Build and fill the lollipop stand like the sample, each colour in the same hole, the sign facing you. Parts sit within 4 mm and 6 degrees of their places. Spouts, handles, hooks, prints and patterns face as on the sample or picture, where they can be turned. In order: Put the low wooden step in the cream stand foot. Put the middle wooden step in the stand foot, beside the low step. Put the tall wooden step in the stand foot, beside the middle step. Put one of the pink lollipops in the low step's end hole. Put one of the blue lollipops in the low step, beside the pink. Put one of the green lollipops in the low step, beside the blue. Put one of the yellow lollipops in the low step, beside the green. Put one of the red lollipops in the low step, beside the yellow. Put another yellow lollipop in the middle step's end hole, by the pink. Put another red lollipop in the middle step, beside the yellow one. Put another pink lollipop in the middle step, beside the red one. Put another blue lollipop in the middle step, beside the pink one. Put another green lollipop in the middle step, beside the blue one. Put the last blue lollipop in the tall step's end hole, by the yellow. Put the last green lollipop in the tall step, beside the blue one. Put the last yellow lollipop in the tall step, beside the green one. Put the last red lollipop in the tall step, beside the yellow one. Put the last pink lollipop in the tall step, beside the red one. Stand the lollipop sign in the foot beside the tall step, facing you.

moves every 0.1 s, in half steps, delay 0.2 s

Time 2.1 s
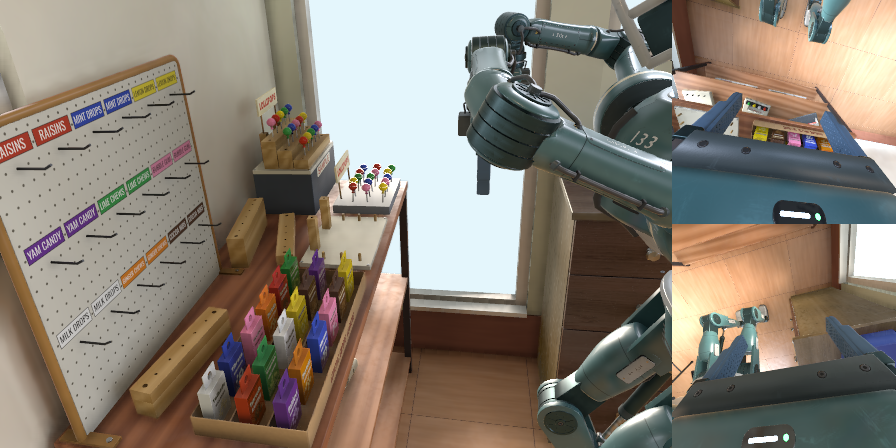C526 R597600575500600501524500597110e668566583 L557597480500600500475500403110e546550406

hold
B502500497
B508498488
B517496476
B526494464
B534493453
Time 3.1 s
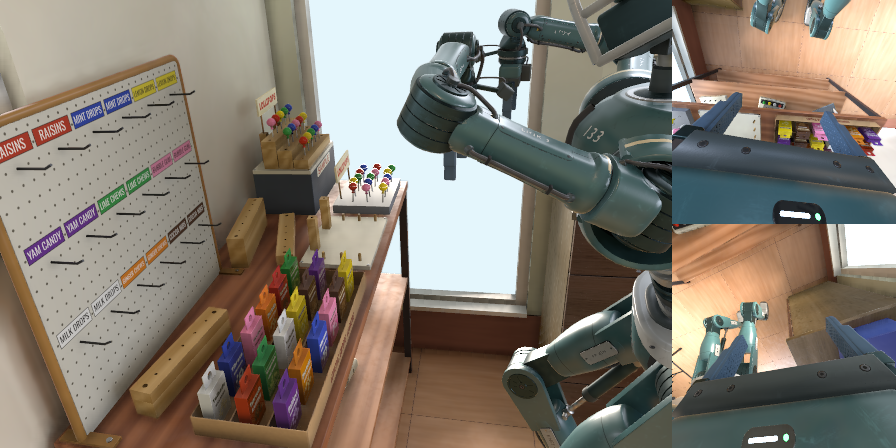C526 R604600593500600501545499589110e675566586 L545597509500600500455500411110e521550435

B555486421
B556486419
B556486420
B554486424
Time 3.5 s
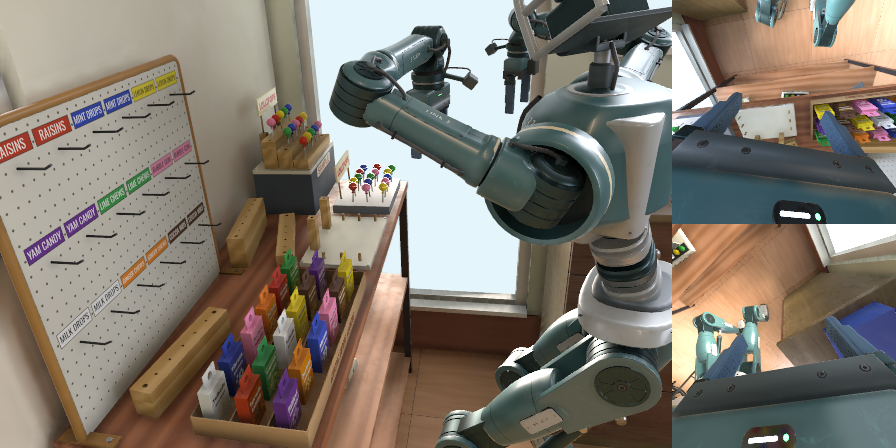C526 R615600608500600501562500578110e684566587 L540597538500600500438500422110e500550475

B551487428
B546489435
B540490443
B534492452
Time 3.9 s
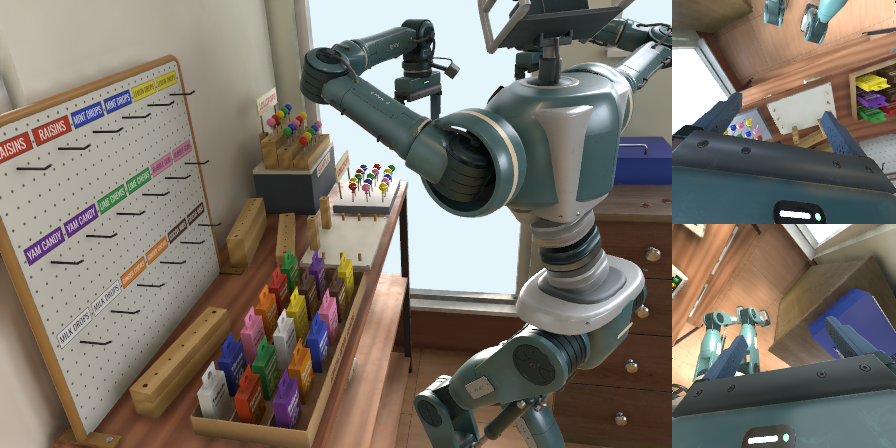C526 R630600622500600501577500563110e692566586 L542597569500600500423500437110e489550516

B526494463
B518497474
B509498487
hold
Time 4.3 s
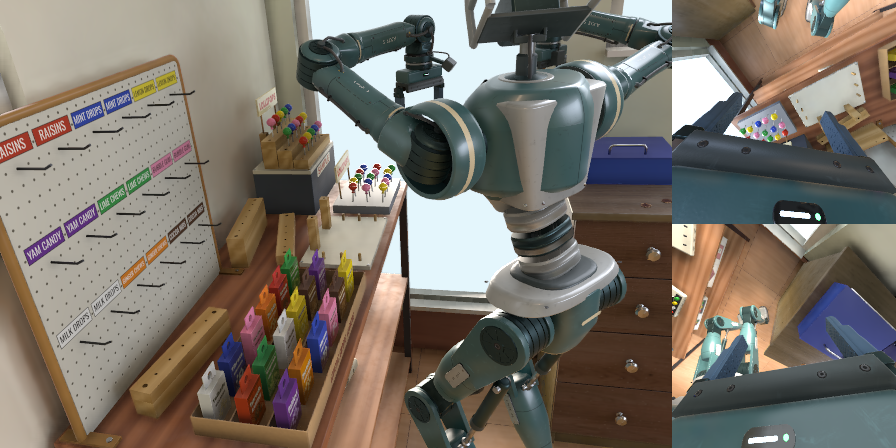C526 R639600628500600500584500554110e697566585 L545597586500600500416500446110e486550539

hold
hold
hold
hold
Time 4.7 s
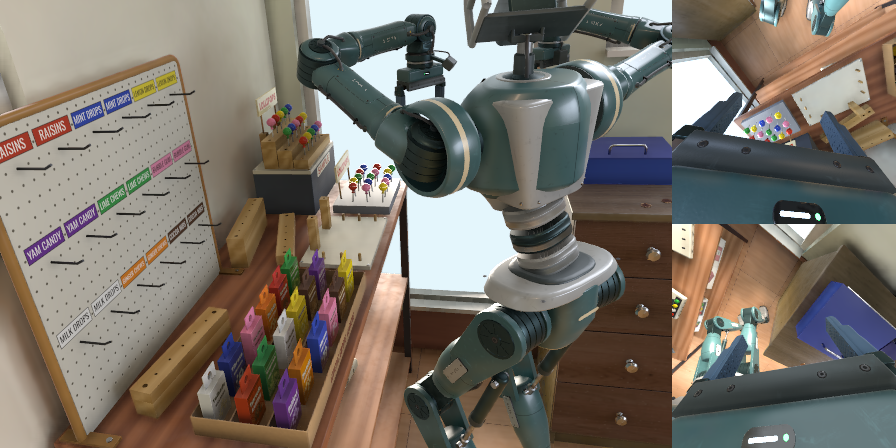C526 R639600628500600501584499554110e697566585 L545597586500600500415500447110e486550540

hold
L498500500500498500460
L490506499500494500460
L482512498500486500460
L468520498500476500463
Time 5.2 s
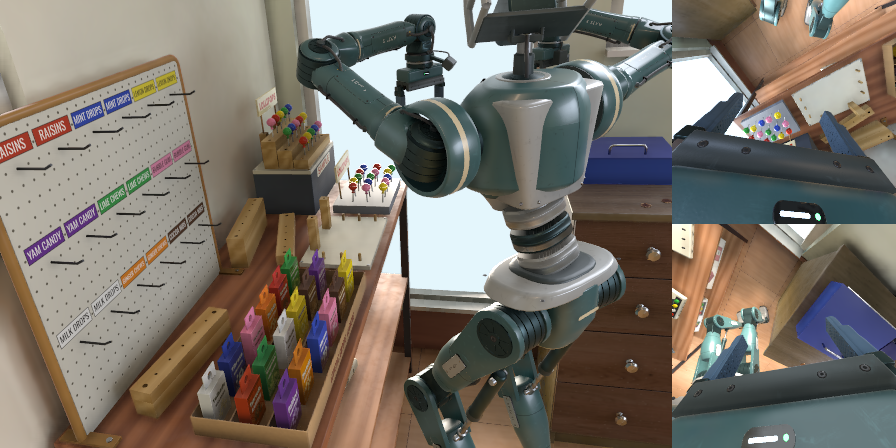C526 R639600628500600501584499554110e697566585 L545598586500600501416500445099e486550540

L458526497500468500500
L452532496500462500500
L452532496500462500500
L450530496500462500500
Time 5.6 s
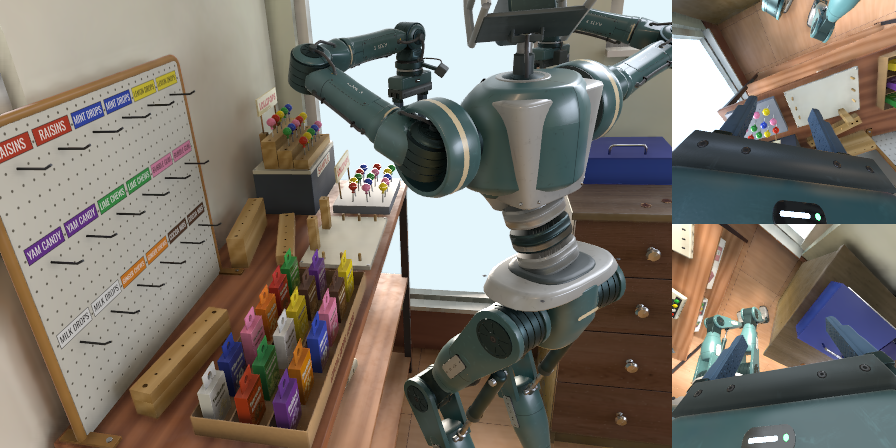C526 R639600628500600501584500554110e697566585 L537603586500600501430500429063e480553536

L450530496500460500500
L452530496500460500500
L452532496500462500500e477508473
L452530498500462500500
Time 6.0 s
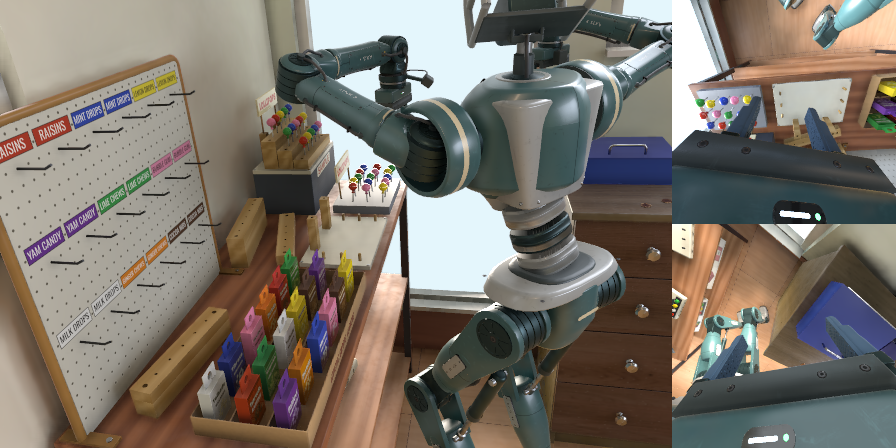C526 R639600628500600501584500554110e697566585 L526609585500600501453500412062e474556530

L450530496500462500500
L450530496500462500500
L450530496500460500500
L452530496500460502500
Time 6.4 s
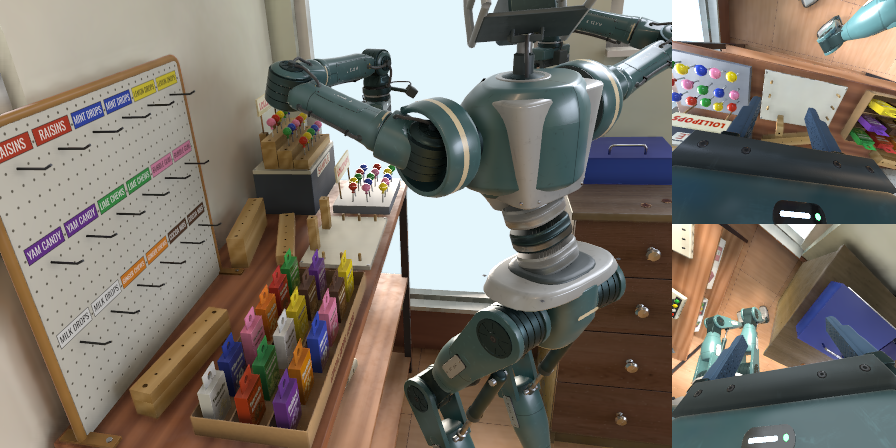C526 R639600628500600501584500554110e697566585 L516616584500600501479501402062e470558525

L452530496500462502500
L452530496500462500500
L450530498500462500500
L450528498500462500500
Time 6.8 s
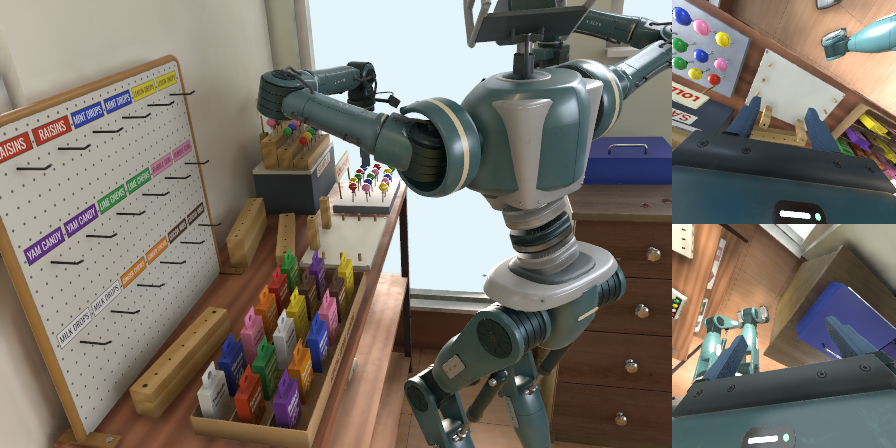C526 R639600628500600501584500554110e697566585 L506622583500600500508500400062e466562520

L450526498500462500500e489506476
L450526496500460500500
L450526496500460500500
L452524496500462500500
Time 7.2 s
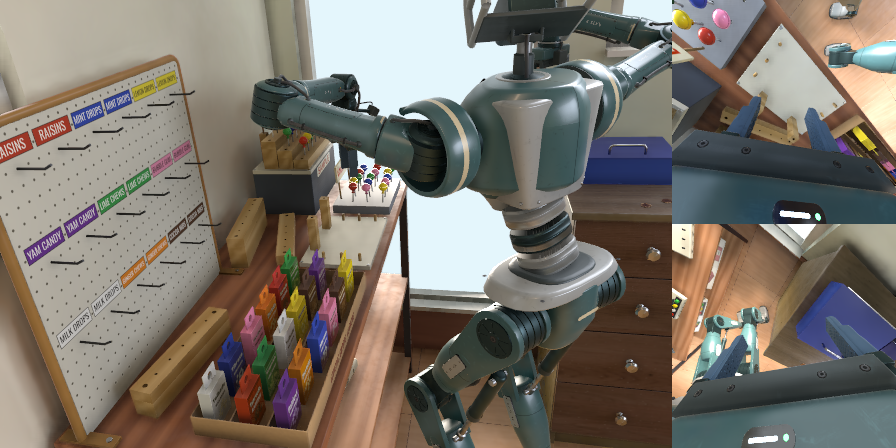C526 R639600628500600501584499554110e697566585 L495628582500600500536500407062e463564515

L450524496500462500500
L450524496500462500500
L450524496500460500500
L450522498500460502500
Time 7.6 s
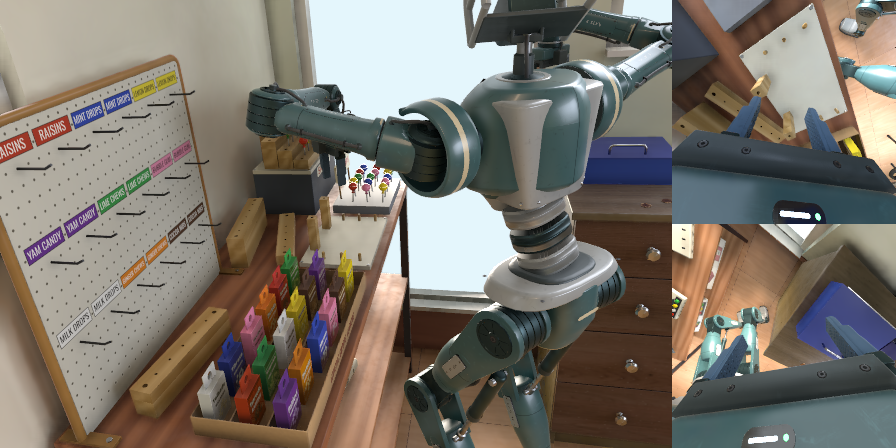C526 R639600628500600501584499554110e697566585 L485633582500600500560500420062e461567511

L450522498500462502500
L450524496500462500500
L452522496500462500500
L452522496500462500500
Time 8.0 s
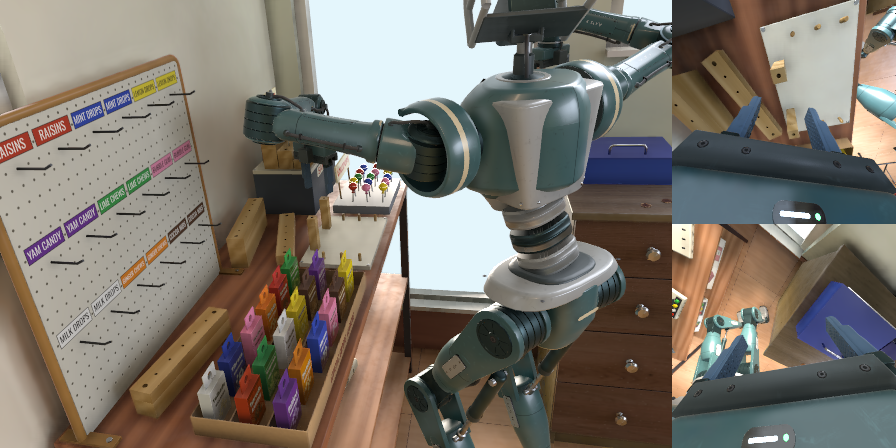C526 R639600628500600501584500554110e697566585 L474638581500600500580500441062e460570508

L450522496500462500500e497506494
L450524496500462500500
L450524498500460500500
L450528498500460500500
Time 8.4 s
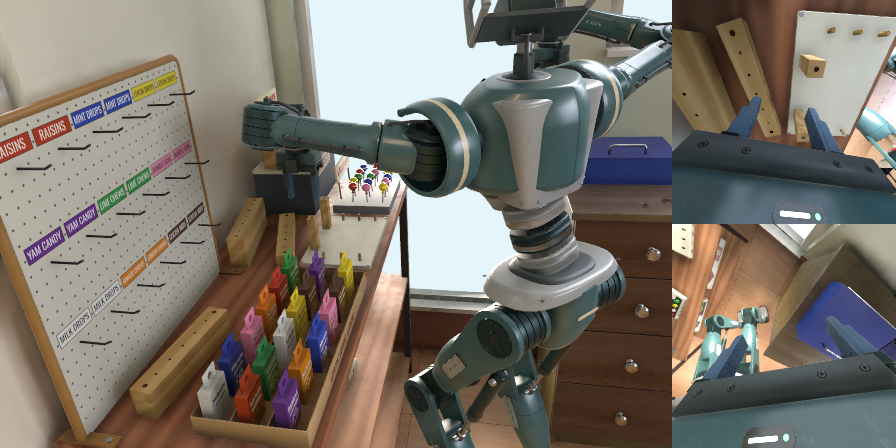C526 R639600628500600501584500554110e697566585 L464643580500600500594500465062e459572507

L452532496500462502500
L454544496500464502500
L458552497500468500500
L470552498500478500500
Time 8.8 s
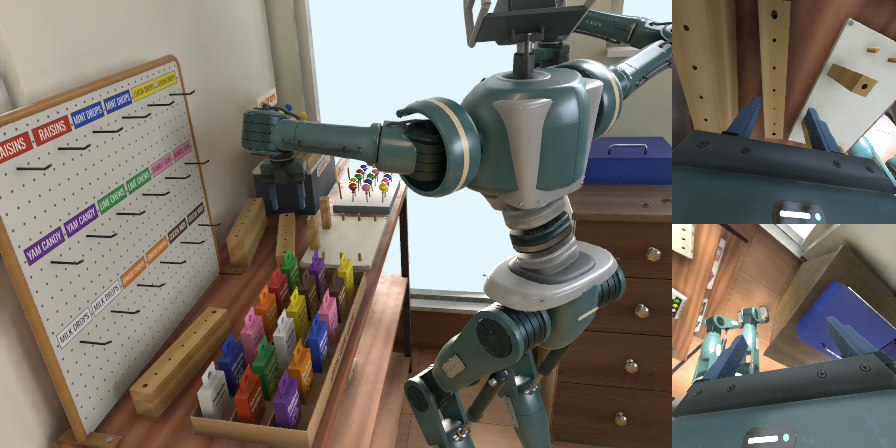C526 R639600628500600501584499554110e697566585 L454650579500600500600500493062e458575507

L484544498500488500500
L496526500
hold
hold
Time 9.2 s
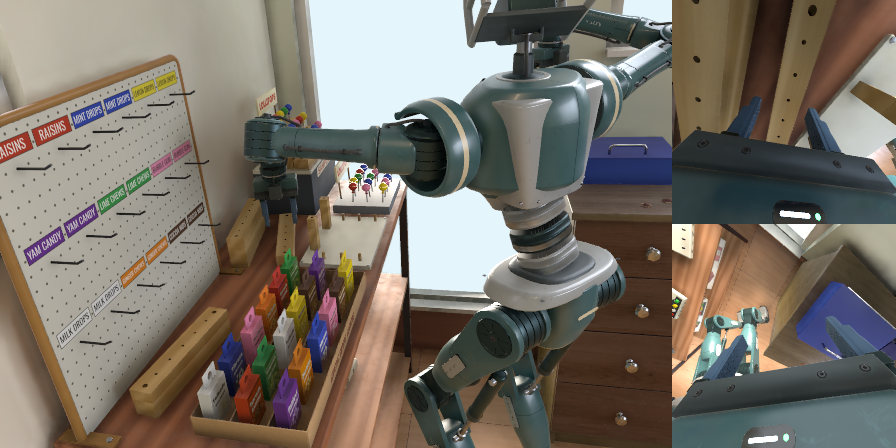C526 R639600628500600501584499554110e697566585 L450659579501600500600499504062e458580509

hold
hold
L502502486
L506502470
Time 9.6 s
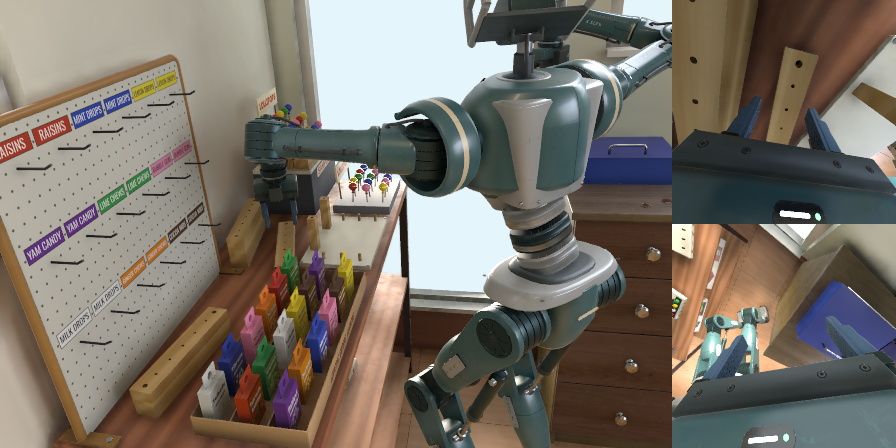C526 R639600628500600501584499554110e697566585 L450659579500600500600500504062e458580509

L508504451
L509506443e491494442
L508506449e494492451
L508502465
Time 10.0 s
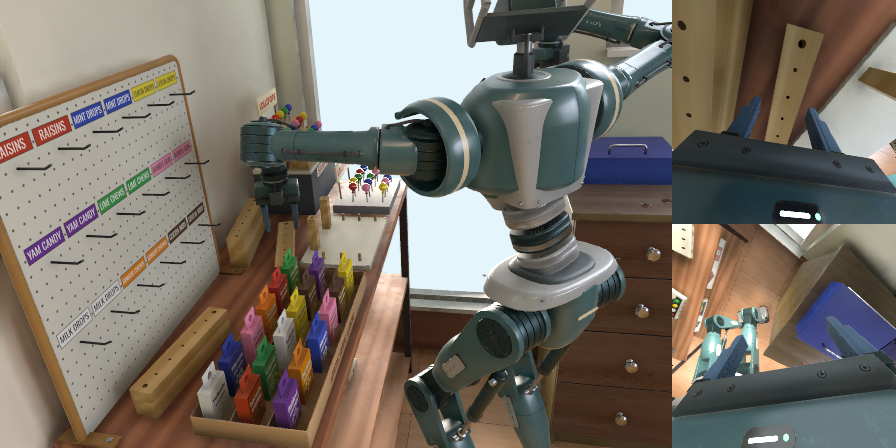C526 R639600628500600501584499554110e697566585 L451660569500600500600500504062e457579500

L504502480500500500500
hold
hold
hold
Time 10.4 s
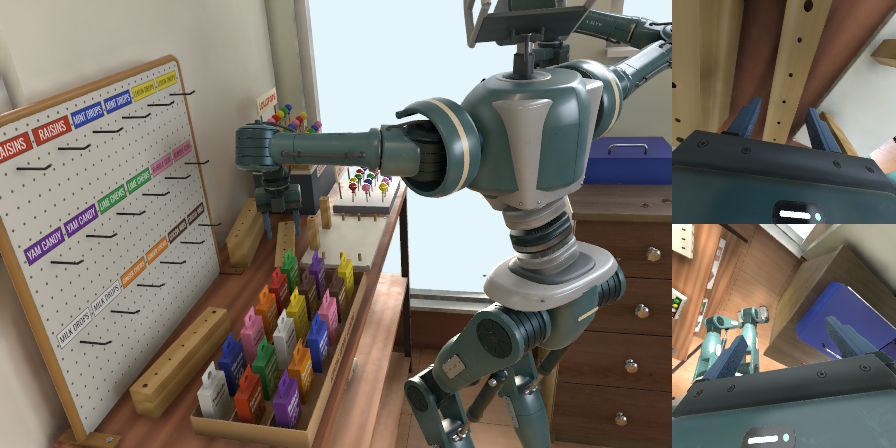C526 R639600628500600501584499554110e697566585 L452660565500600500600500504062e456578495

L500522500
L500542498
L500552498
L500546500
L500528500
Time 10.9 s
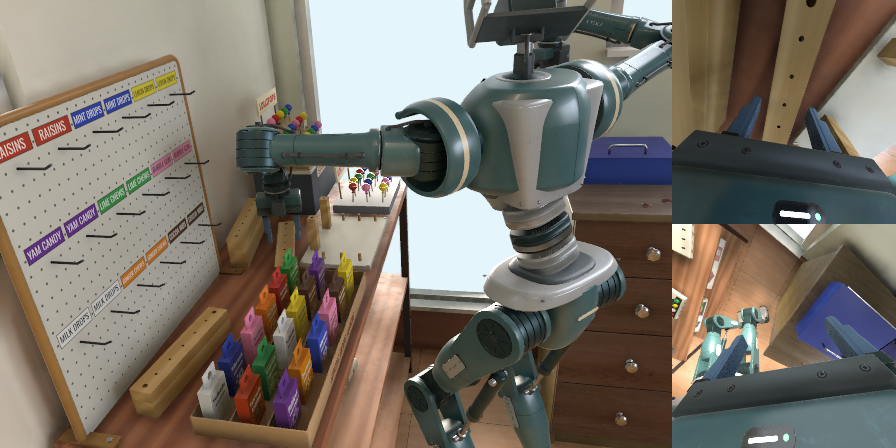C526 R639600628500600501584499554110e697566585 L452667565500600500600500504062e456581497

L500510500
hold
L500500500500500500473
hold
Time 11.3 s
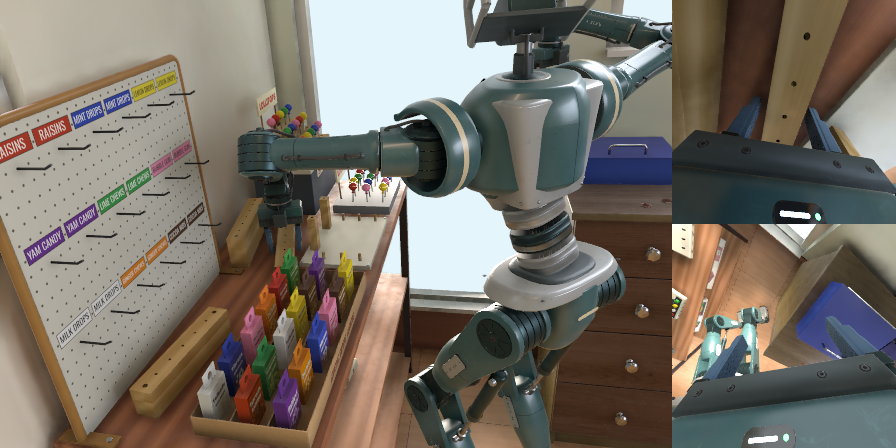C526 R639600628500600501584499554110e697566585 L452671565500600500600500504062e456583498

hold
hold
hold
hold
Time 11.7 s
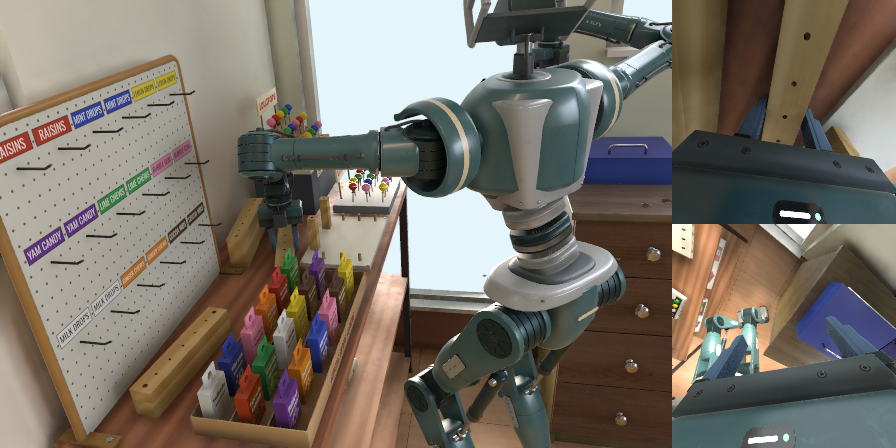C526 R639600628500600501584499554110e697566585 L452671565500600500600500504044e456583498

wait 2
L500480500
L500456500
L502426502
L506406501
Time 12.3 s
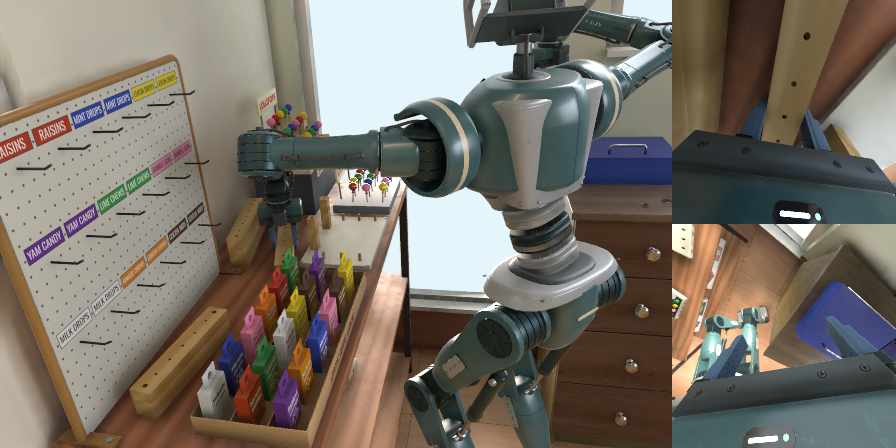C526 R639600628500600501584499554110e697566585 L452665565500600500600500504044e456581496

L514396504500502500500e502460480
L528394503500506500500e504458484
L551408508500510500500e505464495
L575428511500514500500e505468505
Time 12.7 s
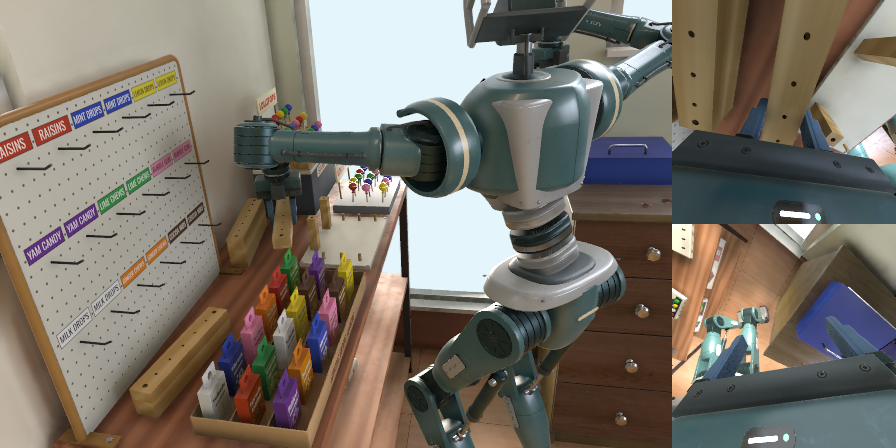C526 R639600628500600501584499554110e697566585 L455646565500600500600500502044e457574492

L593462512498518500500e505476521
L605490511498520500500e506484533
L608518509500520500500e505494539
L604534505500516498500e505502543
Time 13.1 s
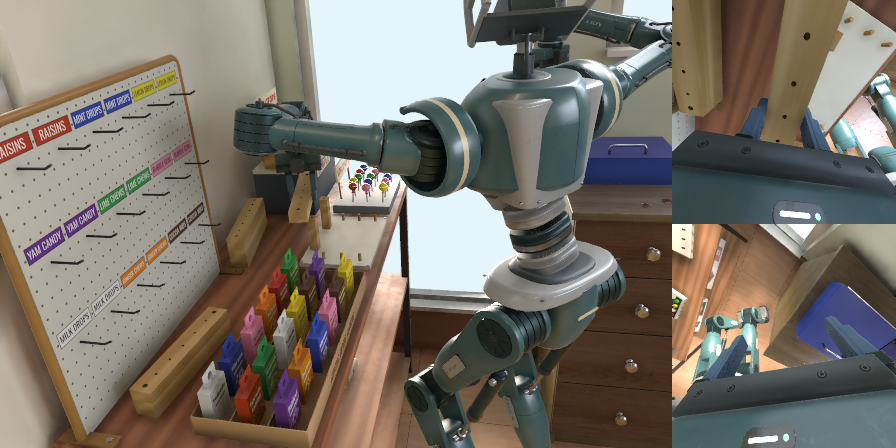C526 R639600628500600501584499554110e697566585 L473637568499600500599501490044e458568496

L597552500500514498500e504508545
L589564497500512498500
L579572494500508498500
L569570495500506500500
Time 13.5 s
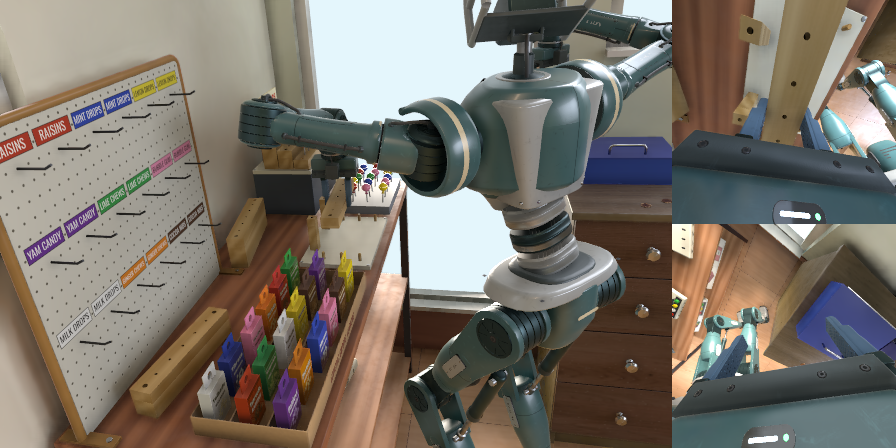C526 R639600628500600501584499554110e697566585 L494647568500600500598500479044e459570506

L549556496500506500500
L531540498
L514522498
hold
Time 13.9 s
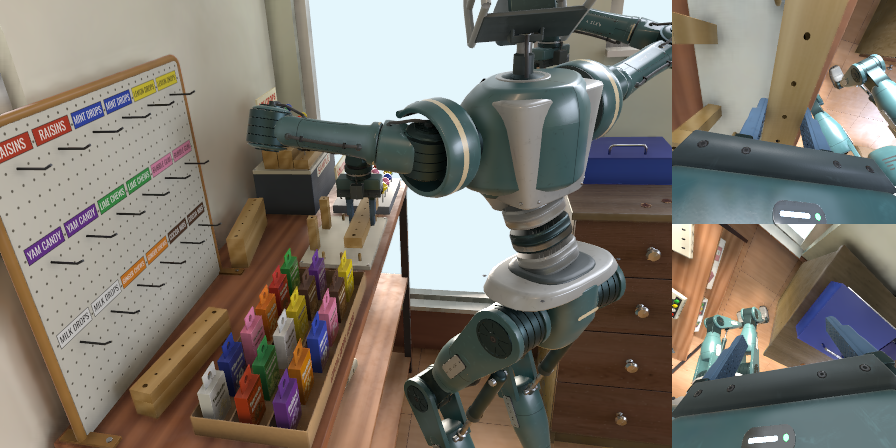C526 R639600628500600501584499554110e697566585 L505659567500600500597500476044e461575514

hold
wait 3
L502504500
L502508498
L504510499
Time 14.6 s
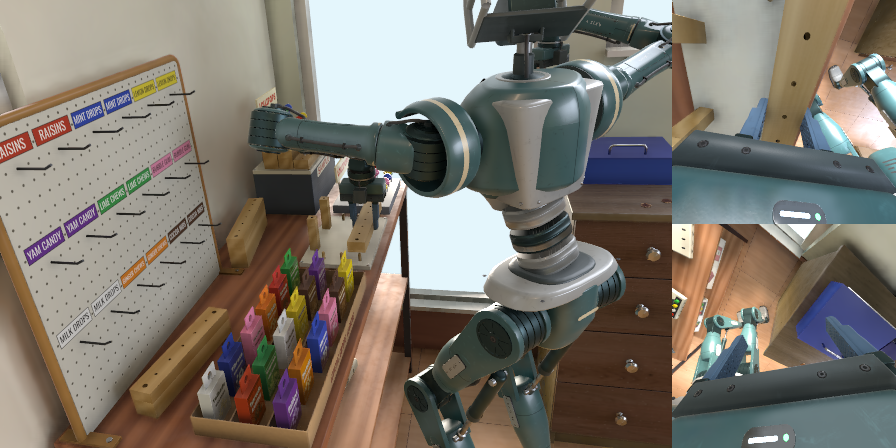C526 R639600628500600501584499554110e697566585 L505660567500600500597500476044e461576515

L504510499502500502500
L502510498
L502510498
L500510500
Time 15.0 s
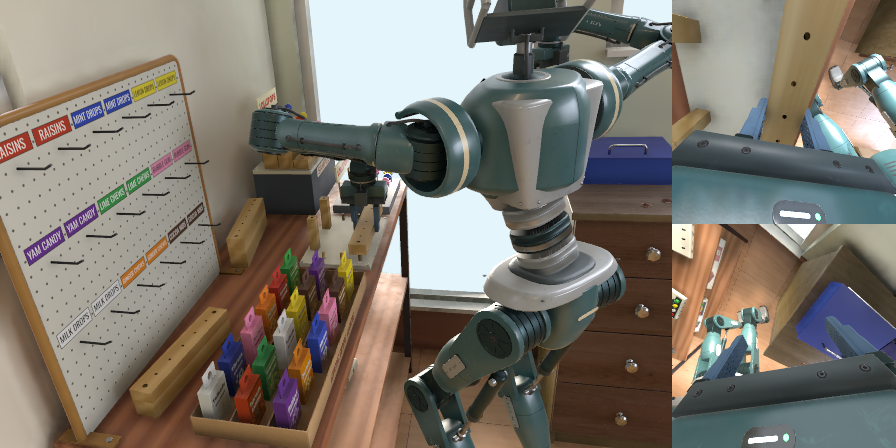C526 R639600628500600501584499554110e697566585 L506663567499600501597501476044e461577516

L500512500
L500512502
L500510502
L498510500
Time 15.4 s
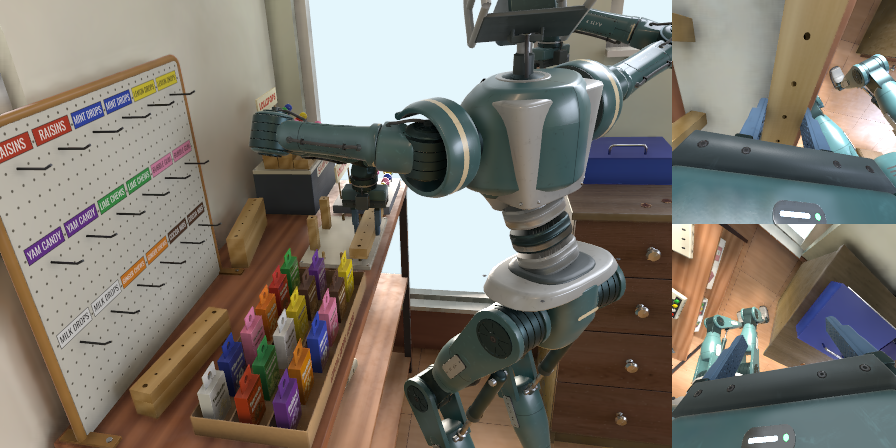C526 R639600628500600501584499554110e697566585 L506665567499600501597501475044e461579517

L498510500
L498512500
L500510500
L500506500
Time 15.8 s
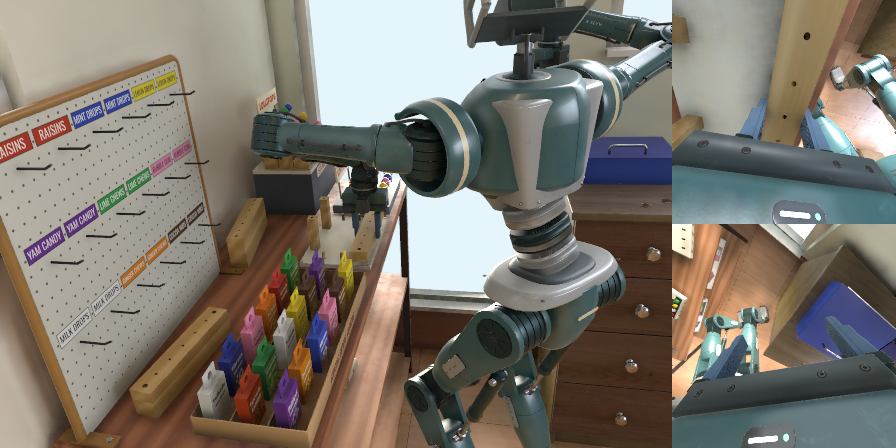C526 R639600628500600501584499554110e697566585 L506668567499600501597501475044e461580517

L500498500
hold
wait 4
L500500500500500500510
hold
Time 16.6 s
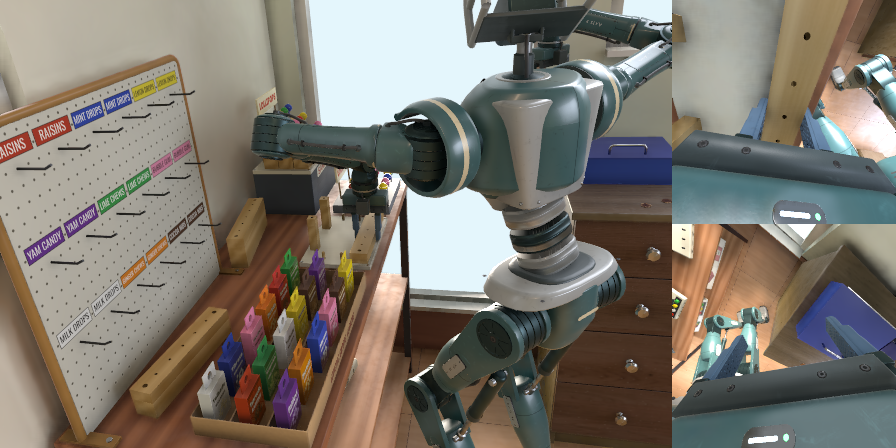C526 R639600628500600501584499554110e697566585 L506668567499600500597501475044e461580517

hold
hold
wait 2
L500480500
L498456500
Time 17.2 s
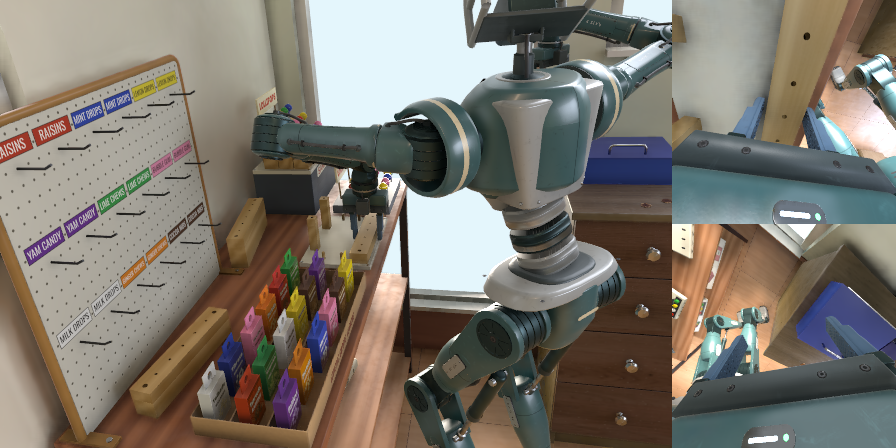C526 R639600628500600501584499554110e697566585 L506668567499600500597501475054e461580517

L498428498
L497408494500500500527
L488398480
L476400465500500502500e492452435
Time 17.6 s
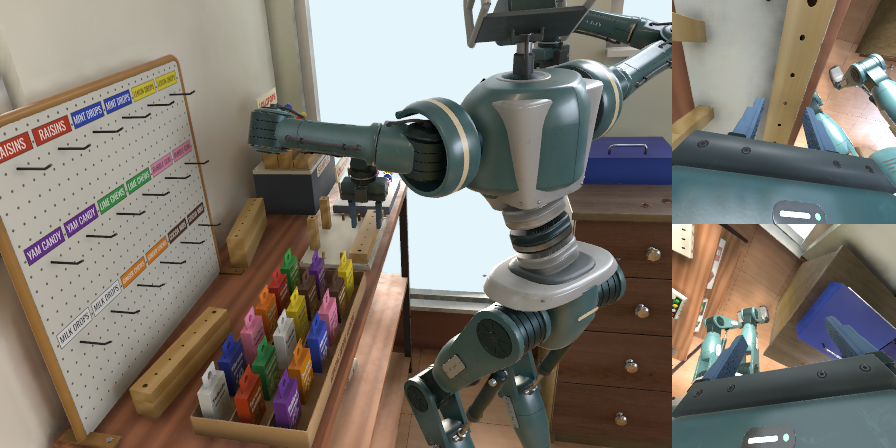C526 R639600628500600501584499554110e697566585 L506654566499600501597501475056e460574513

L466410447
L458422436500500502500
L451436425500500502500
L448446419500500504500
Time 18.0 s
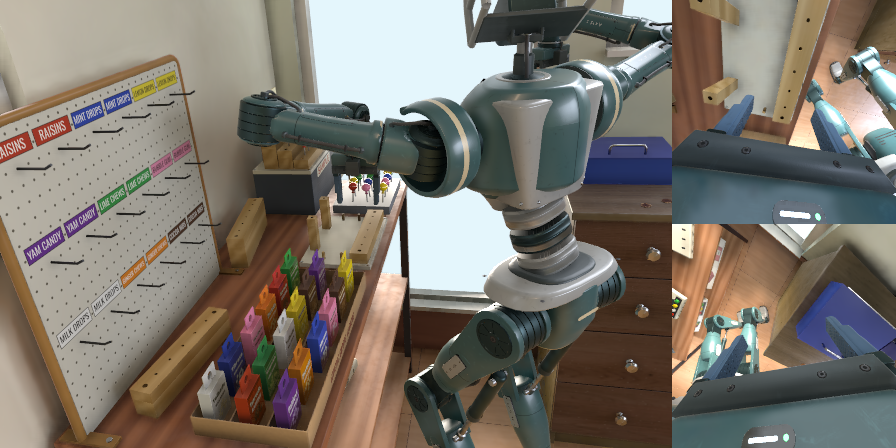C526 R639600628500600501584500554110e697566585 L499635556498600501597503475081e458566495

L444456412500500504500
L442460412500500504500
L441464410500498504500
L441464410500498504500
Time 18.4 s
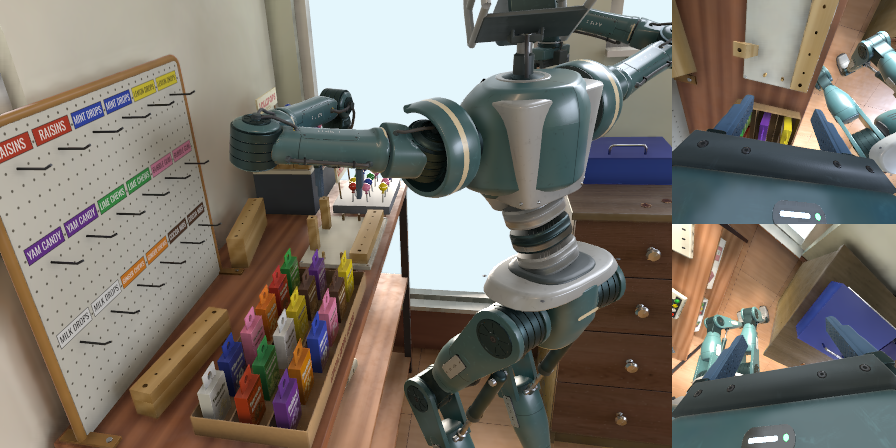C526 R639600628500600501584500554110e697566585 L487624536495600502597505476081e459572469

L439468410500500504500
L436472411500500504500
L434478411500498504500
L433484409500498504500
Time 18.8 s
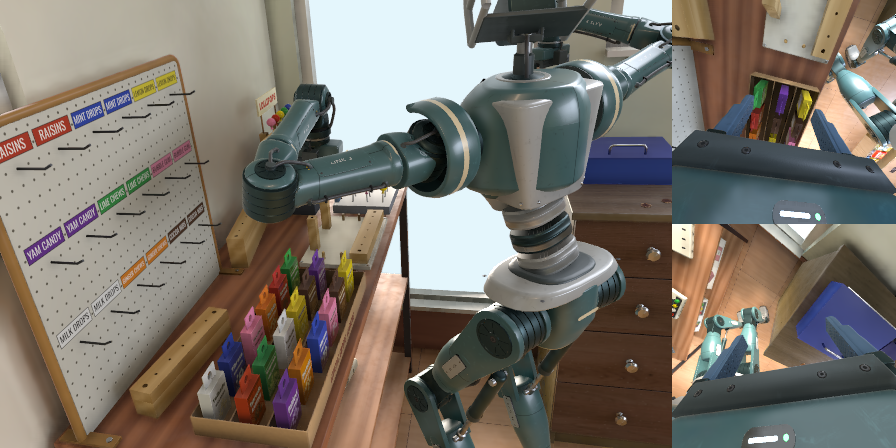C526 R639600628500600501584500554110e697566585 L474617518493600503597508476081e468586448

L429490409500498504500e558546437
L427494410500498504500e560524439
L427500410500498504500e562508441
L426506412500498504500e561490445
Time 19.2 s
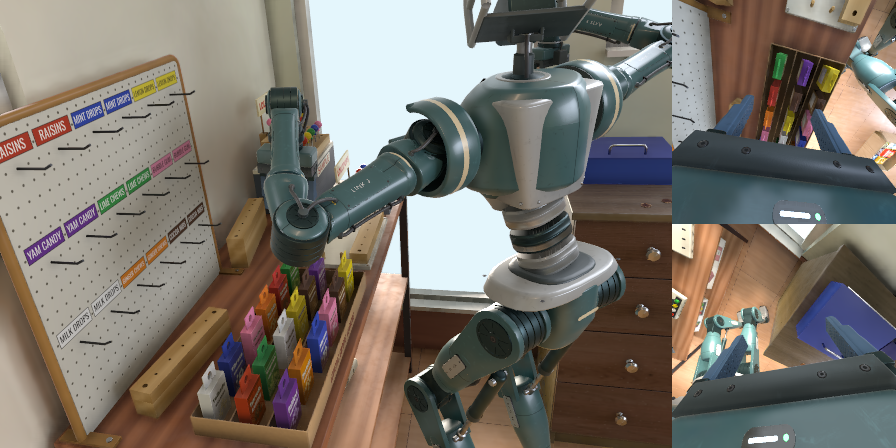C526 R639600628500600501584500554110e697566585 L460615499491600504597510477081e480596434

L424512412499498506500e558478453
L422516412e554466458
L424516414500496504500e544456467
L424518414500496504500e540444471
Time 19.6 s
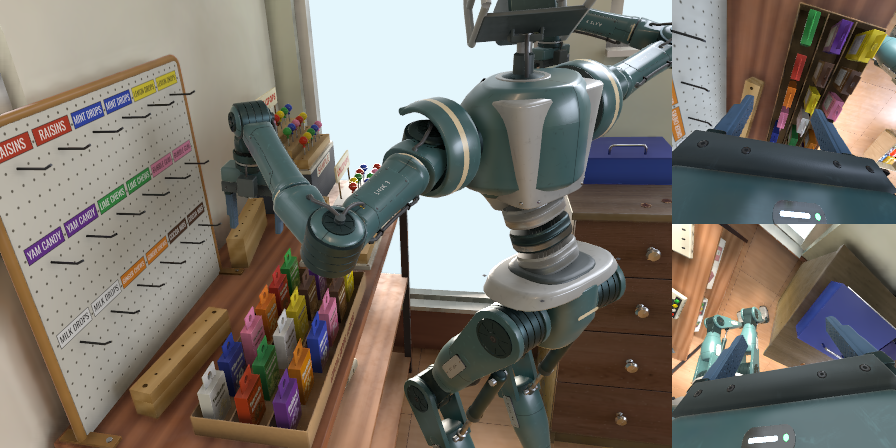C526 R639600628500600501584500554110e697566585 L447617483489599504597512478081e492593424

L424522416500498504500e528456483
L423530420500500504500
L427546426499502506500
L430562433499506506500
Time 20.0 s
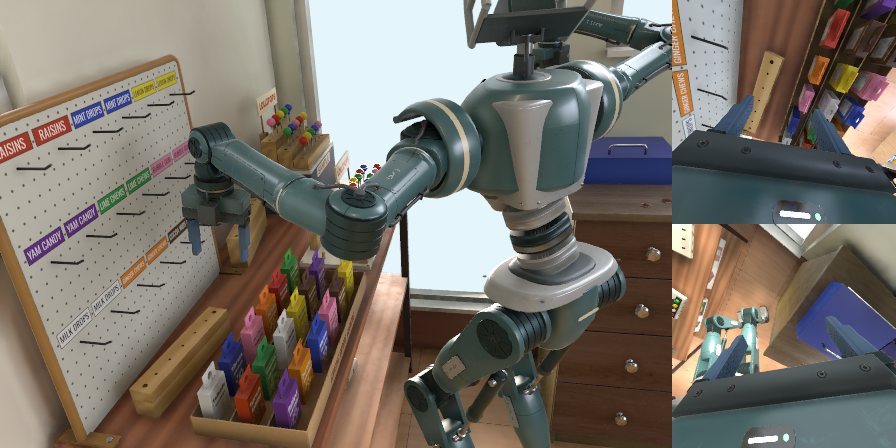C526 R639600628500600501584500554110e697567586 L429623463487599504597514479081e498584420

L438578446500510504500e491514507
L446590463500512504500
L458598481500514504500
L469596492500514504500
